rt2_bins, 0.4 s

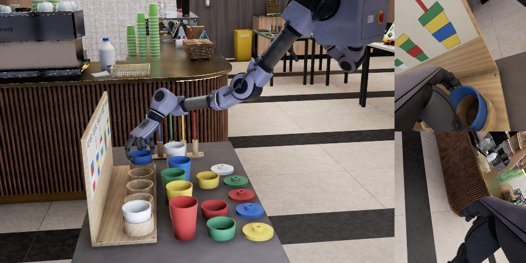R 420 -300 335, -12 -29 -95, 99 -8 -10, 96, tips 15 -12 123, 26 105 124, 5 106 125, -16 106 122, -40 102 103. L 544 533 79, 0 0 -100, -25 -97 0, 76, tips 15 -1 124, 25 -92 125, 5 -91 125, -12 -43 56, -28 -40 51. Base. Camera -672 1618 670, 62 -72 -30, -76 -65 -2

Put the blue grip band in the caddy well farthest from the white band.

0 128 128 128 128 128 128 0 128 128 128 128 128 128 128 128 128 128 128 128 128 128 128 128 128 128 128 128 128 30 128 132 128 129 124 128 128 124 128 128 128 129 128 128 129 128 128 128
